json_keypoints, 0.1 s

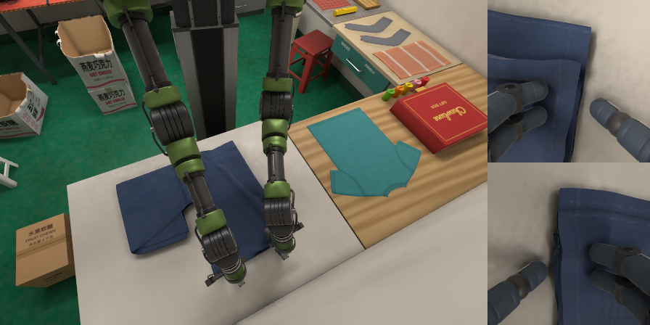R 726 -68 19, -10 -2 -99, -92 -37 10, 34, tips 0 -26 145, 12 25 146, -12 25 146. L 681 99 19, -10 -3 -99, 96 27 -11, 34, tips 0 26 145, 12 -25 146, -12 -25 146. Base. Camera 800 -84 865, -47 16 -87, 23 97 5
{"right": {"points": [738.2, -64.9, 138.2, 751.0, -57.5, 16.1, 701.4, -77.7, 21.5], "thumb": [0.0, -25.8, 144.7], "index": [11.5, 25.0, 146.1], "middle": [-11.5, 25.1, 146.3]}, "left": {"points": [693.7, 101.7, 138.6, 707.0, 105.8, 16.4, 655.7, 91.5, 22.1], "thumb": [0.0, 25.8, 145.0], "index": [11.5, -25.0, 146.3], "middle": [-11.5, -24.6, 146.3]}, "base": [0.0, 0.0, 0.000]}

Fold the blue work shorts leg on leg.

{"right": {"points": [734.3, -65.5, 136.4, 743.1, -59.7, 14.7, 701.3, -76.7, 19.4], "thumb": [0.0, -18.0, 142.8], "index": [11.5, 19.1, 144.6], "middle": [-11.5, 18.7, 144.9]}, "left": {"points": [690.9, 101.2, 137.0, 699.9, 104.1, 15.3, 657.1, 92.2, 20.1], "thumb": [0.0, 17.5, 143.1], "index": [11.5, -19.1, 145.3], "middle": [-11.5, -18.7, 145.2]}}
